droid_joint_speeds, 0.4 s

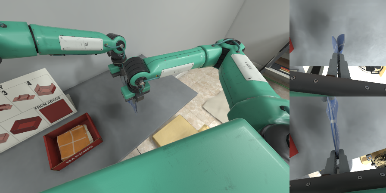R joints 83 35 -87 129 -105 92 -96, 442 -86 1068, 17 4 -98, 17 -98 -1, 7. L joints 107 4 -116 82 -58 71 76, 565 -66 1068, -17 -3 -98, 17 -99 0, 3. Torso joints 735. Base. Head -19 53. Camera 127 -25 1518, 57 -20 -80, -32 -95 0

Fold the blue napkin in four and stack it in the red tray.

[0.00, 0.00, 0.00, 0.00, 0.00, 0.00, 0.00, 0.96, 0.00, 0.00, 0.00, 0.00, 0.00, 0.00, 0.00, 0.97, 0.000, 0.000, 0.000, 0.000, 0.00, 0.00]
